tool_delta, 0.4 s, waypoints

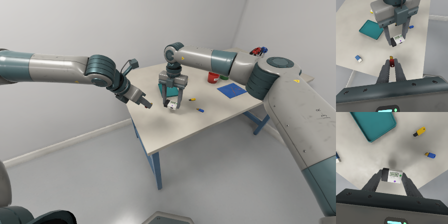R 19 457 526, -4 100 -6, 91 1 -41, 70. L -96 394 450, 36 84 41, 75 0 -66, 17. Camera 1324, 0 70 71, 100 0 0

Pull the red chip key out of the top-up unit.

R514520545499502490490 L500500500500500500483
